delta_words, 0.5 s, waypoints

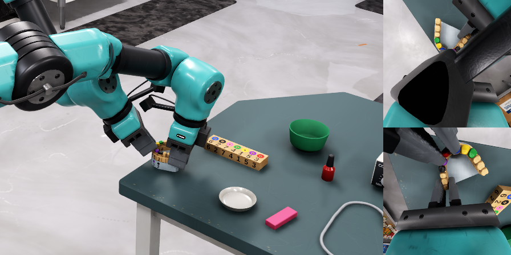R 18 726 1165, -16 99 5, 27 0 96, 11. L -53 710 1188, 57 81 14, 23 0 -97, 9. Camera 757, 3 49 87, 100 -6 0

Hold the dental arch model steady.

R right 0 tipleft 1 close 3 L right 3 down 1 away 1 tipnear 1 tipleft 4 close 4
